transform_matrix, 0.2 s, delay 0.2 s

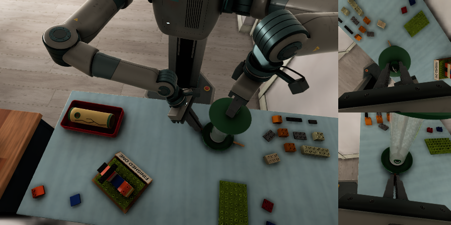R 526 169 22, 9 55 -83, 99 -16 0, 7. L 540 254 237, 0 0 -100, 91 -42 0, 31. Camera 868 135 725, -47 -12 -87, -26 97 1
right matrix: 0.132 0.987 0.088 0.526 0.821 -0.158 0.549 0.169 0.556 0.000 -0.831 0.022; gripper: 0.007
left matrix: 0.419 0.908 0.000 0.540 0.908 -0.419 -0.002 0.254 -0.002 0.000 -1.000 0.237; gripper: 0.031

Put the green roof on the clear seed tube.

right matrix: 0.134 0.987 0.088 0.526 0.820 -0.160 0.550 0.169 0.557 -0.002 -0.831 0.021; gripper: 0.000
left matrix: 0.418 0.908 -0.001 0.540 0.908 -0.418 -0.004 0.254 -0.004 0.001 -1.000 0.233; gripper: 0.000
